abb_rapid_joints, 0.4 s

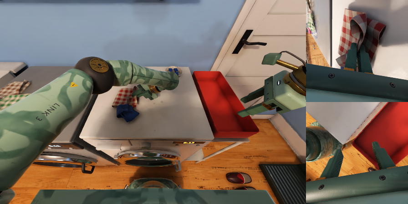R joints 106 88 -81 134 133 -100 23, 376 -314 1014, 17 25 -95, 82 -58 0, 61. L joints 101 -13 -127 56 137 -138 110, 546 100 882, 10 81 -57, -9 -57 -82, 4. Torso joints 270. Base. Head 0 52. Camera 170 0 1298, 62 0 -78, 0 -100 0
T_ROB_R: MoveAbsJ [106.1,87.8,-81.1,133.7,133.3,-99.5,22.8], vmax, fine, tool0;
T_ROB_R: g_MoveTo 61.1;
T_ROB_L: MoveAbsJ [101.0,-13.4,-126.9,55.7,137.0,-137.9,110.4], vmax, fine, tool0;
T_ROB_L: g_MoveTo 4.2;
Set_torso [269.7];
Set_base [0.0,0.0,0.0];
Set_head [0.1,51.7];

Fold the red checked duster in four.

T_ROB_L: MoveAbsJ [101.1,-13.5,-126.9,56.0,136.8,-137.5,110.8], vmax, fine, tool0;
T_ROB_L: g_MoveTo 22.8;
Set_base [0.0,-0.2,0.0];
Set_head [0.2,51.7];
